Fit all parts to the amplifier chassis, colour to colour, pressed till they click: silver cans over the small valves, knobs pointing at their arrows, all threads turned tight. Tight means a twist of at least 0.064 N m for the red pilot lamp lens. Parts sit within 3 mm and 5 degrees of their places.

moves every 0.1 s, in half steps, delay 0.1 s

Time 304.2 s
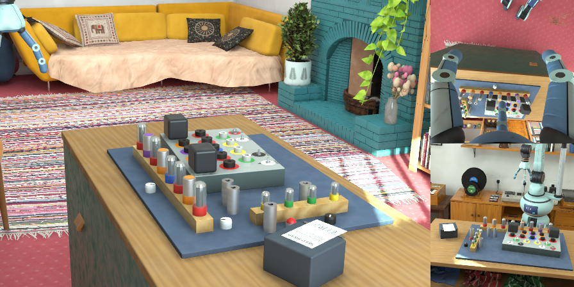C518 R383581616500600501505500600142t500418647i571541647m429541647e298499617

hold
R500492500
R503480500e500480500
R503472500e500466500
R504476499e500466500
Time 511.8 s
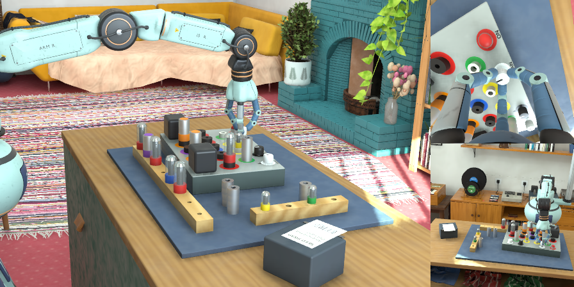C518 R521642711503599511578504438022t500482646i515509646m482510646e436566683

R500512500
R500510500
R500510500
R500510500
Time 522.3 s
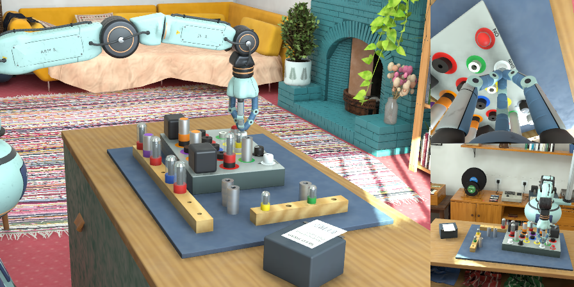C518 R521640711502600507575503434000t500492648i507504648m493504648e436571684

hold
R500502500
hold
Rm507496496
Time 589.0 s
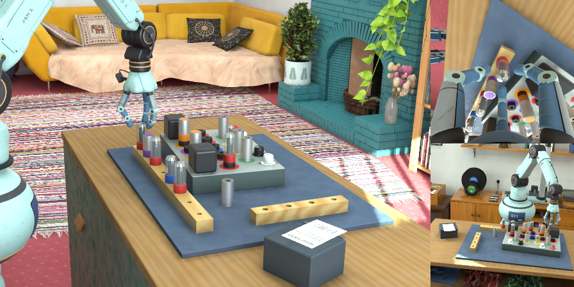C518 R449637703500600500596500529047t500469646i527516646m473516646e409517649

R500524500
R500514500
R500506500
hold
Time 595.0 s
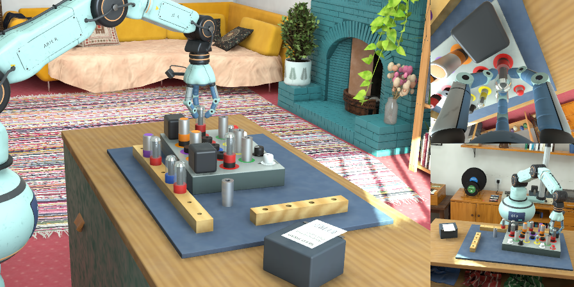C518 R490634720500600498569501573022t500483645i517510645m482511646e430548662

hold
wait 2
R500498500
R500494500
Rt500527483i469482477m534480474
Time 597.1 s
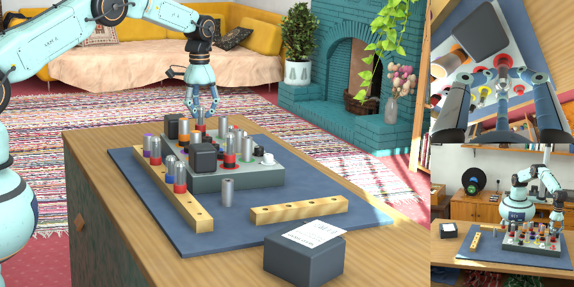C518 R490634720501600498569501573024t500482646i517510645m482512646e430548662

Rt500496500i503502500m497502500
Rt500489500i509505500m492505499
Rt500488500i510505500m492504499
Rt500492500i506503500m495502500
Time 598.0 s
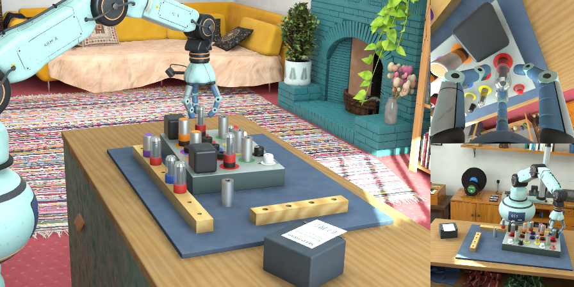C518 R490633720501600498569501573047t500468646i527516646m473516647e430548661

R492456493
R484460485
R466472468500496500500
R443486448501492502500
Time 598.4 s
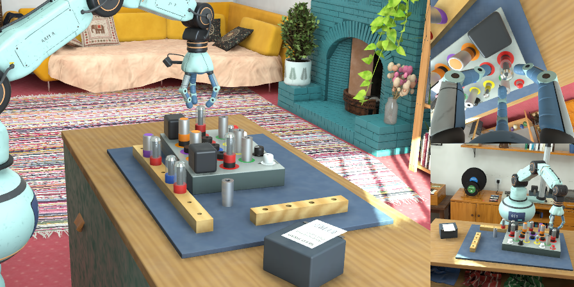C518 R488624718501600499568500573047t500468646i528516647m473516647e428542659

R427492432501490502500
R425496426500490500500
R425502426498488501500
R423508427500488503500
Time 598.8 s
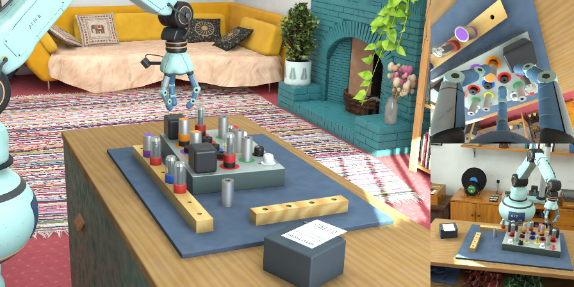C518 R473623703501600500563499578047t500468646i527516647m473516647e418523649

R426518431500488503500
R432530436500490503500
R448538451500494503500
R474538475498496501500
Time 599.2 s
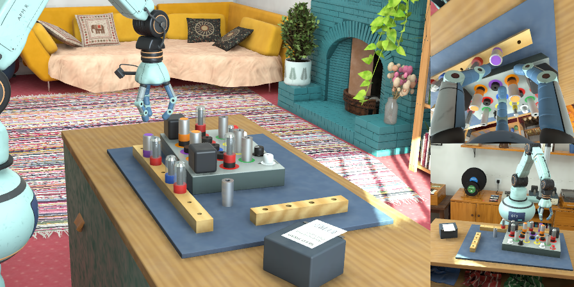C518 R457627689500600501556499583047t500468646i527516647m473516647e409511639

R490532490498498501500
R498522497
R500510500
R500504500
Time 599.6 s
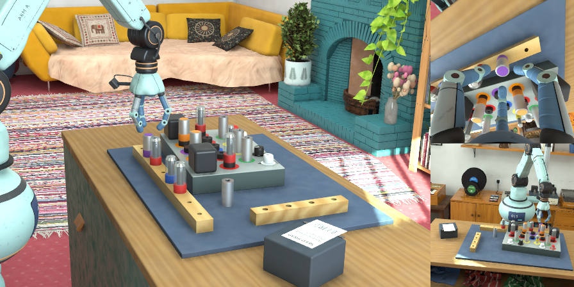C518 R455633686500600500555500583047t500468646i527516647m473516647e409512639

hold
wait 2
R500506500
R500516500
R501526502
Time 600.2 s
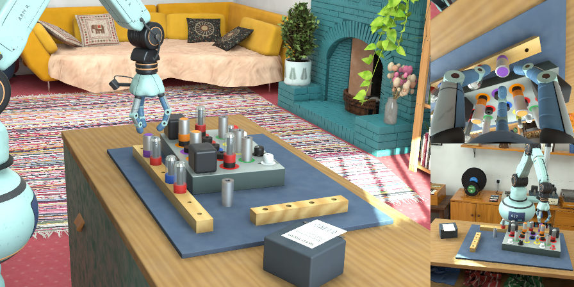C518 R455634686500600500555500583047t500468646i527516647m473516647e410512640

R501534502
R500534500502500499500
R499530498
R500520500
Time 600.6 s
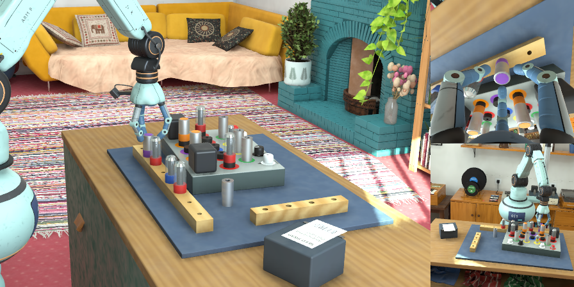C518 R455641687500600500555500583047t500468646i527516647m473516647e412515642

R501512502
hold
hold
hold
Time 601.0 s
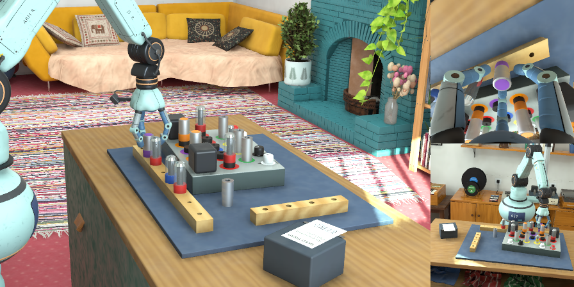C518 R455644687500600501555499583047t500468646i527516647m473516647e414516644

Rt500504501i495497500m504497500
hold
Rt500504500i495497500m504498500
Rt500506500i495497500m504498500
Ri495497500m504498500
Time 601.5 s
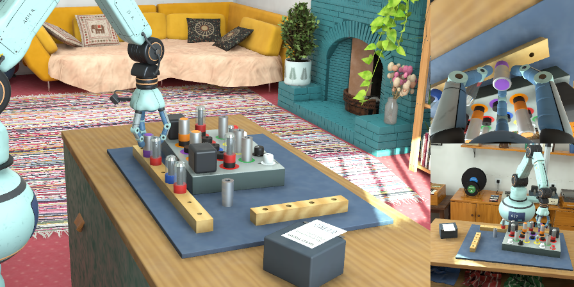C518 R455644687500600501555499583038t500472647i523513647m476514647e414516643

Rt500505500i495497500m504498500
Rt500505500i495497500m504498500
Rt500506500i499499500m504497500
Rt500506498i491495496m507496497
R500502500t500517491i477486485m522487487
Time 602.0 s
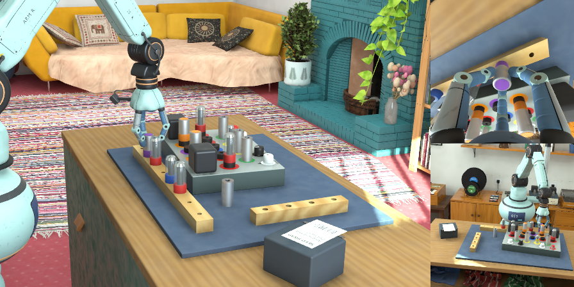C518 R455644687500600501555499583028t500479648i518511648m480512647e414516643

Rt500522487i470483479m528483481
Ri472484481m527484482
R500490500
R500470500t500520489
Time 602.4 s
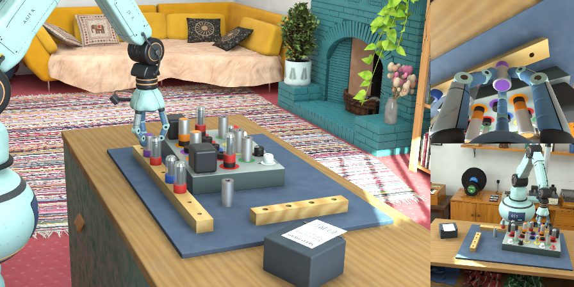C518 R455644687500600501555499583024t500481646i517510646m482511646e414516644

R515458496500494500500
R540458493500484500500
R564462489498476501500t500522488i471484480m528483481
R579464489498470501500t500524486i468482476m531482477
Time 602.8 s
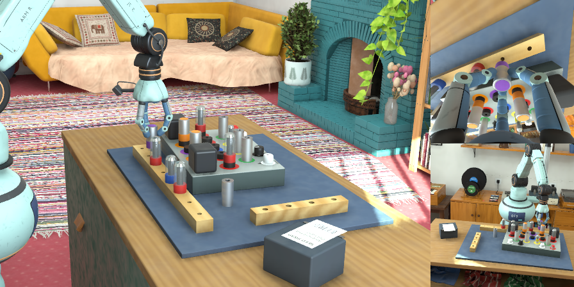C518 R459636686500600501551499586024t500481646i517510646m482511646e413514640

R580470487499468498500t500527483i465480472m534480473
R579472486499468498500t500528482i464479470m535479471
R570480487499474498500t500528483m535479472
R548496491500488500500
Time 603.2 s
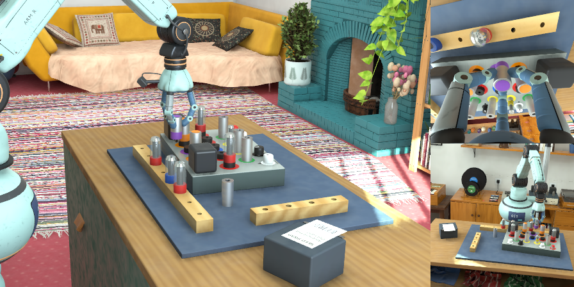C518 R476629683500600500529500596024t500481645i517510646m482511646e419517639

R528506497500496500500
R510510500
R500508500t500525485i465481473m533480475
Rt500520490i471485481m527484482
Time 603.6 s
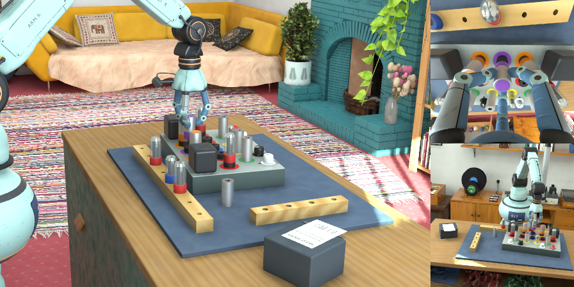C518 R484630682499600500523500597024t500481645i517510646m482511646e423520639

R500500500t500519490i472485482m526484483
hold
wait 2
R500502500
R499504498502500499500
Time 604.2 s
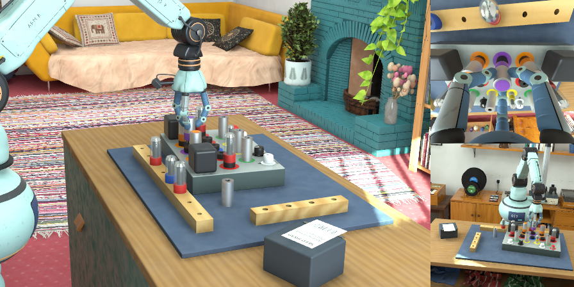C518 R484630682500600500523500597024t500481646i517510646m482511646e423521639

R499504498504500499500
R500504497504500499500
R502508499
R500510500
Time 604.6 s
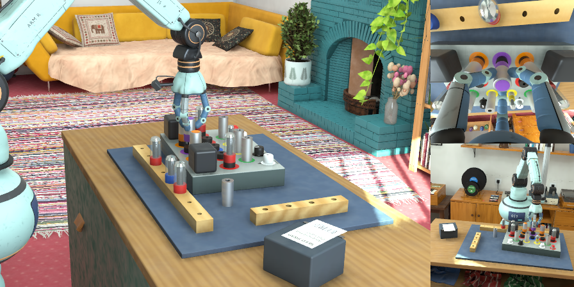C518 R484631682500600502523498597024t500481646i517510646m482511646e423520638

R498510501
R500510500
R500510500
R500510500
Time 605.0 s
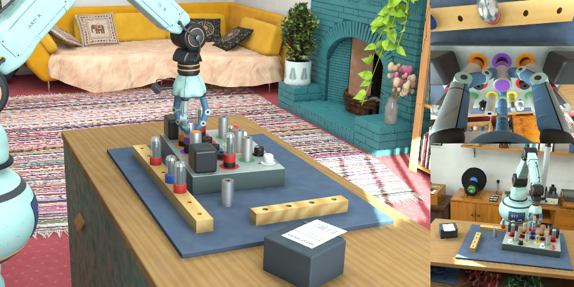C518 R483633682500600502523498597024t500481646i517510646m482511646e424521639

R500514500t500522488i469484478m530483479
R500516500t500525485i466482474m533481475
R500518500t500528483i463480470m536479471
R500520500
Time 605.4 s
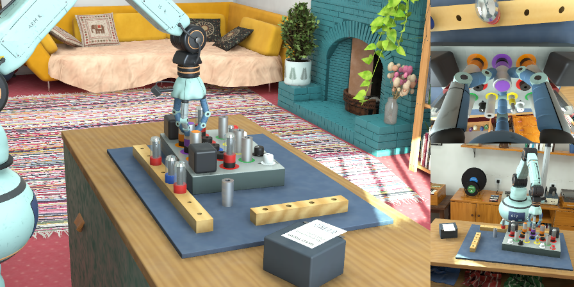C518 R484635682501600502523497597024t500481645i517510646m482511646e424522639

R500522500t500527484
R500526500t500528483i464479471m535479473
R501500502
hold
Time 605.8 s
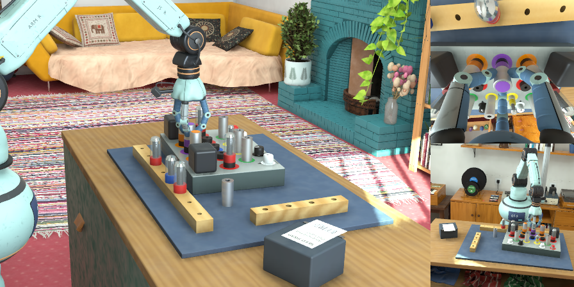C518 R484635682501600503523497597023t500482645i516510646m482511646e424522639

hold
hold
hold
hold
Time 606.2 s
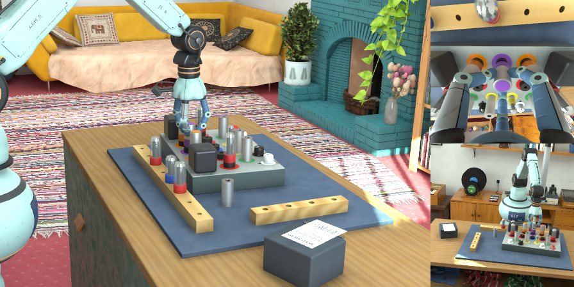C518 R484635682500600502523498597023t500481645i517510646m482511646e424522639

R499500498
R499496498
R500496500t500526485i466481474m533480475
Rt500520489i472484481m526484482
Rt500521488i471483480m527483481
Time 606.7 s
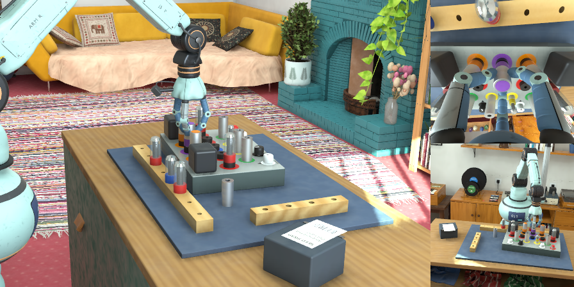C518 R484634682500600502523498597023t500481645i517510646m482511646e424522639

hold
Rt500528483i465480472m534480473
R500502500t500532479i461478465m539478467
R500506500i460478464m539477466
R500510500t500530481i462479468m537478470
R500514500t500530481i462478467m538478469
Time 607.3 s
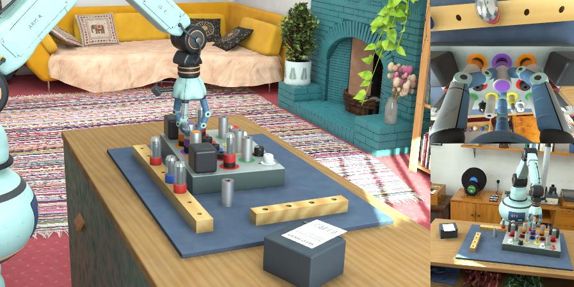C518 R484635682500600502523498597023t500481645i516510646m482511646e424522639

R500518500t500532479i460477464m539477466
R500522500
R500524500
R500528500
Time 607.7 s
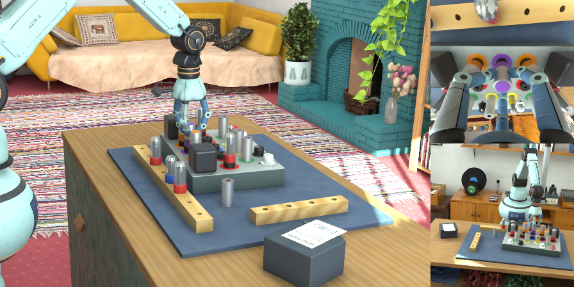C518 R484635682501600503523497597023t500482645i516510645m482511645e424522639

R500532500
R500534500
R500532500
R500536500
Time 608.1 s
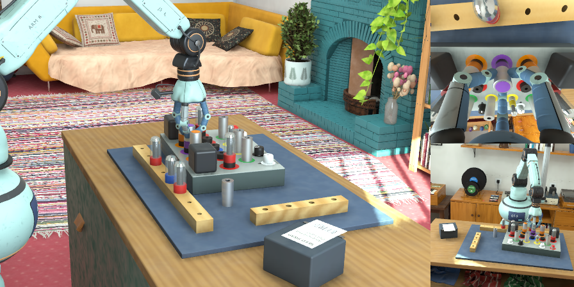C518 R484636682501600503523497597023t500482644i516510645m482511645e425522640

R501540502
R504502502498500501500
R501502502
hold
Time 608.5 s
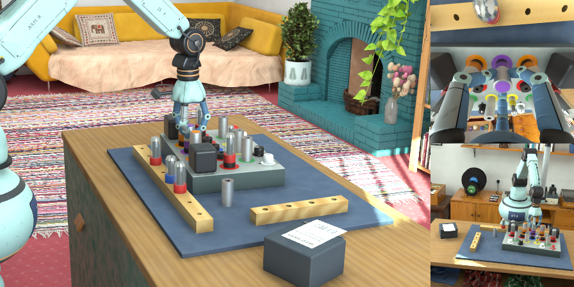C518 R483636682501600503523497597023t500482645i516510645m482511645e425522640

hold
hold
hold
R500502500501500502500
R500498500
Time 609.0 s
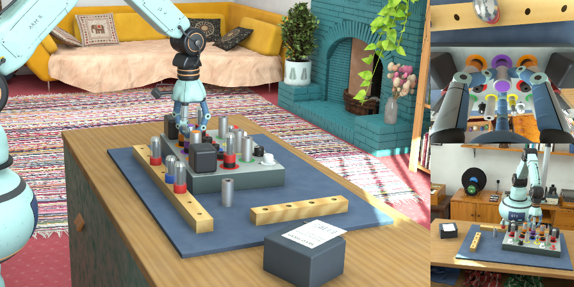C518 R484636682501600502523497597023t500481645i516509645m482511645e425522640

Rt500530482i462478468m537478470
R500498500t500525486i467482476m531481478
Rt500526485i466481474m533480476
Rt500529482i463479469m536479471
Rt500524486i469482477m530482479
Rt500509496i488493494m511493495
Rt500499500i501500500m499500500
Rt500497500i502502500m497502500
Rt500496500i504502500m496502500
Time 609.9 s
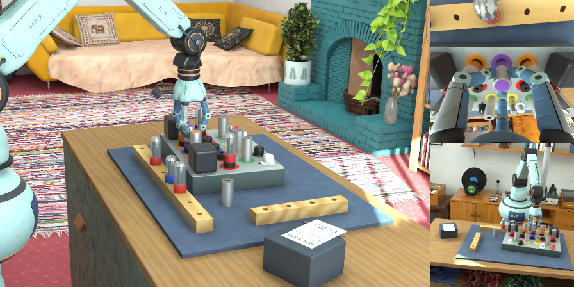C518 R484636682500600503523497597026t500480645i518510646m481512646e425522639

Rt500490500i509506500m492504500
Rt500492501m494503500
hold
Rt500498501i502501500m499501501
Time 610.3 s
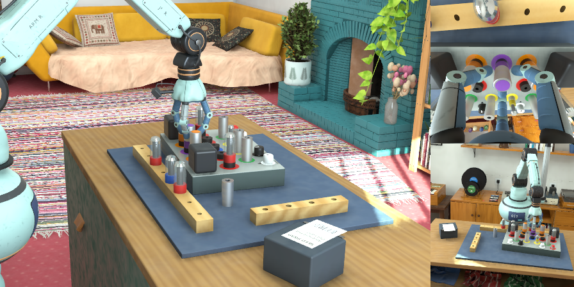C518 R484636682500600503523497597043t500471646i525515646m474515646e424522639

hold
R500498500
R500482500
R500462497
R498454484
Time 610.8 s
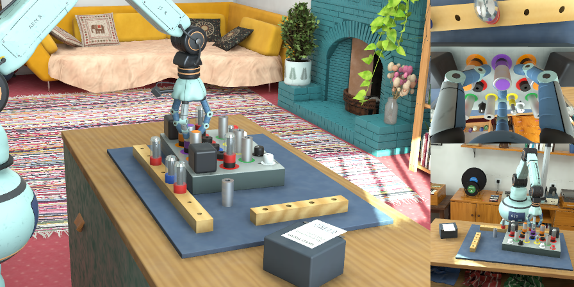C518 R484634682500600503523497597047t500469647i527516646m473516647e424521639

R498458467
R494470439498500501500
R494484415
R494494405497500500500
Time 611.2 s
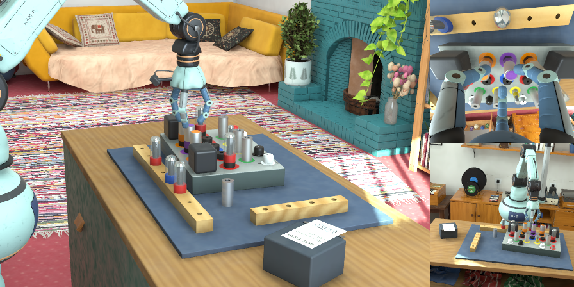C518 R483626676500600503523497597047t500469647i527516646m473516647e420515633

R494500402
R493504400
R494506402496500501500
R494506402
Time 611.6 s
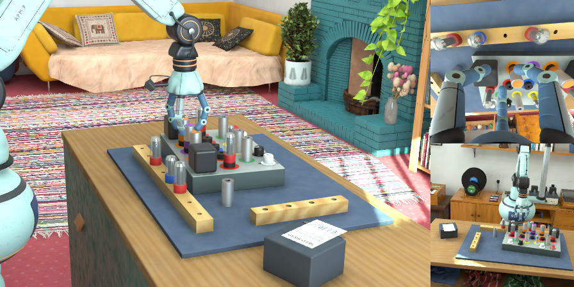C518 R482625653501600502523498597047t500469647i527516646m473516647e416510623

R494508402
R495508406
R495510414
R495510436497500500500
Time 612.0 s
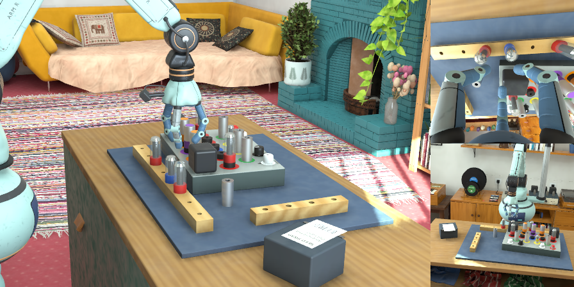C518 R481626631500600501523499597047t500469647i527516646m473516647e415507615

R496510461
R500510480
R500510493
R499506498
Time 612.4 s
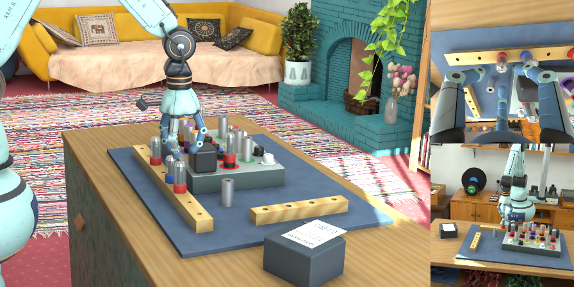C518 R480629621501600500523500597047t500469647i527516646m473516647e415507612

hold
hold
hold
hold
R498506501500502503500
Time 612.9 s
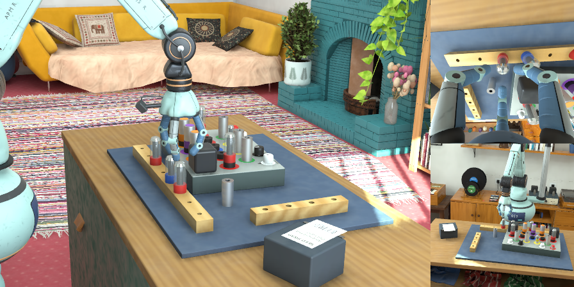C518 R480629621501600500523500597047t500469647i527516646m473516647e415507612

R498516501
R498530501
R500540500
R500540500
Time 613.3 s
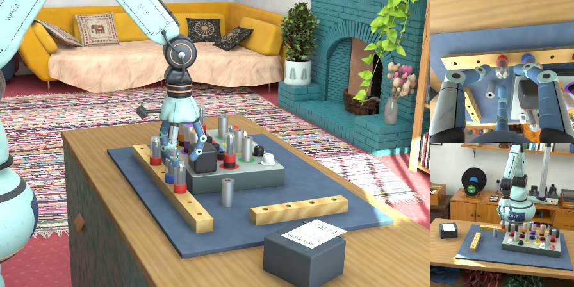C518 R479634621499600500524501597047t500469647i527516646m473516647e418509612

R500534500
R501522502
R500514500
R500508500
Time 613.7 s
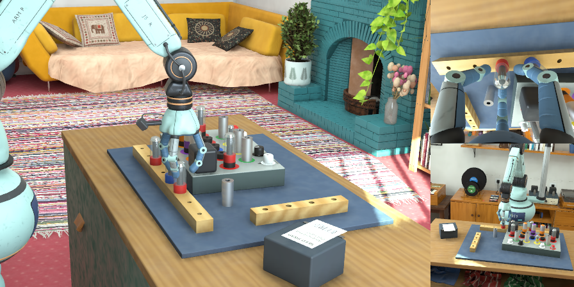C518 R480641621499600500524501597047t500469647i527516646m473516647e422512613

hold
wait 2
Rt500505500i496498500m505497500
hold
Rt500505500i496498500m505497500
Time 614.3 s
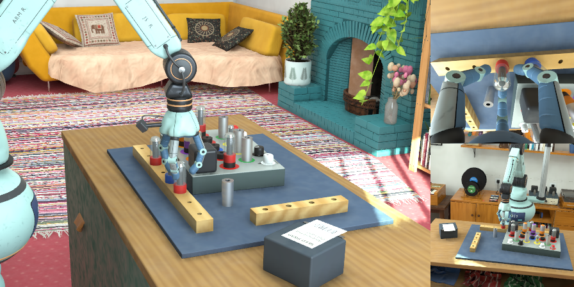C518 R479641621499600500524501597047t500469647i527516646m473516647e423512613

Rt500505500i496498500m505497500
Rt500505500i496498500m505497500
Rt500505500i496498500m505497500
Rt500505500i496497500m505496499
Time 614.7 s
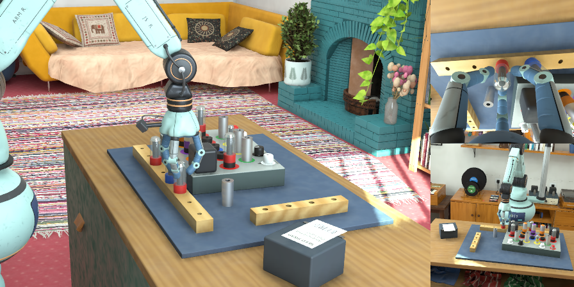C518 R479641621499600500524501597032t500477647i522513647m480512647e423512613

Rt500501500i496497500m501499499
Ri498499500
Rt500513495i486492493m516490492
Rt500523489i476486485m528484483
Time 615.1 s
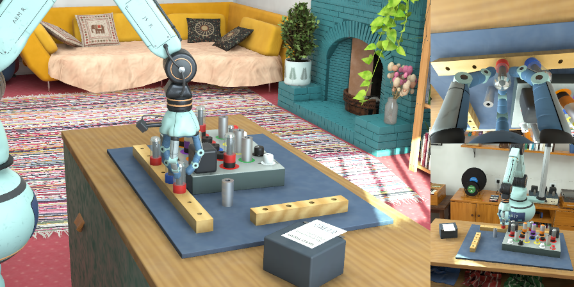C518 R479641621499600500524501597028t500478647i519511647m481511647e423512613

Rt500524487i474485482m529483481
R500488500
R500466500t500522488
R500438503
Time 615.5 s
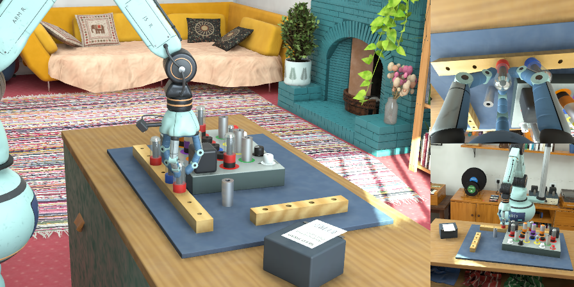C518 R479641621499600500524501597023t500481646i518510646m484510646e422512613

R503414508i474485483
R513410528t500523487i472484481m529482480
R526422551500500500500t500526485i469482477m532480476
R538438571t500528482i466480473m535479472
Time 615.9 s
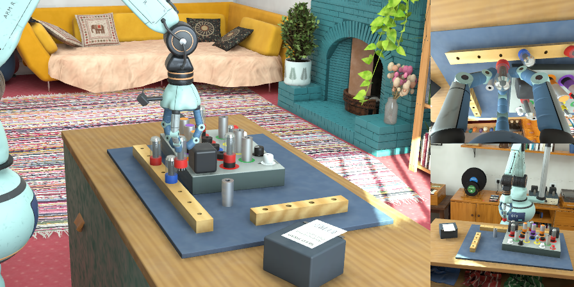C518 R481624624500600500524500597023t500481646i518510646m484510646e413506613

R546458585t500530481i465480472m536478470
R548476591
R551488594502500499500t500529482
R551498594
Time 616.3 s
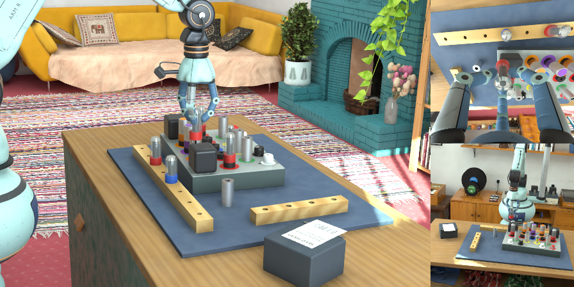C518 R489614639500600499524501597023t500482646i517511646m484510646e417509619

R549508593
R547524587
R542544576
R531554554
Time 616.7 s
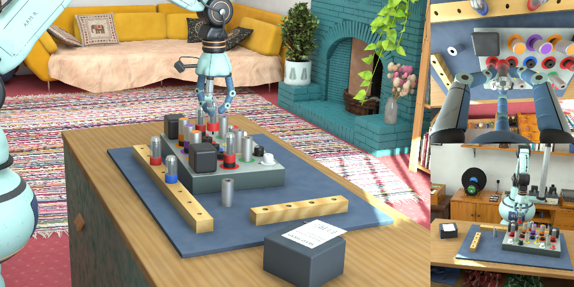C518 R500614660500600499524501597023t500482646i517511646m484510646e427519629

R516552528
R504538509
R501522502t500527484i467481475m533479474
R500512500t500521489i473484482m527483482
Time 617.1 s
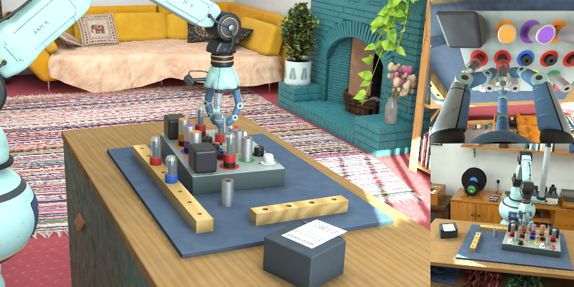C518 R505626670500600500524500597023t500482646i517511646m484510646e433528635

Ri474484482
hold
hold
hold
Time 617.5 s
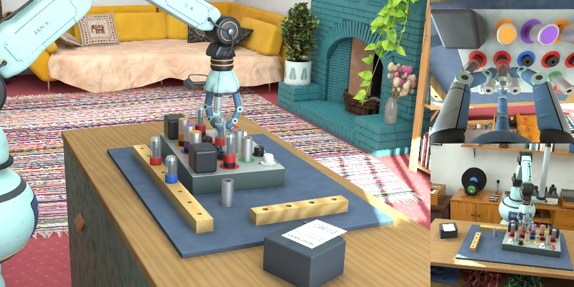C518 R505628670500600500524500597023t500481646i518511646m484510646e434528635

hold
R502500499
R502502499
R503504498
R503506498501498502500
R503508498
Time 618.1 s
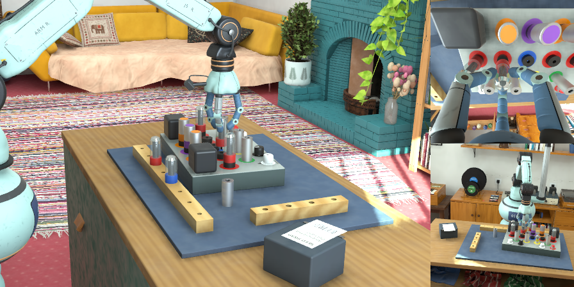C518 R506628670500600500523500597023t500481646i518511646m484510646e434528635

R502510499
R500510500
R498510501
R500510500
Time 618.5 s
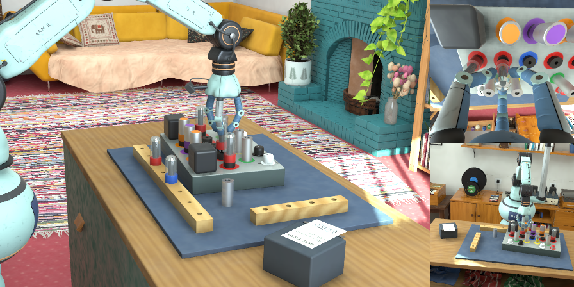C518 R506630669499600500523500597023t500481646i518511646m484510646e435530635

R500510500
R500510500
R500508500
R500508500
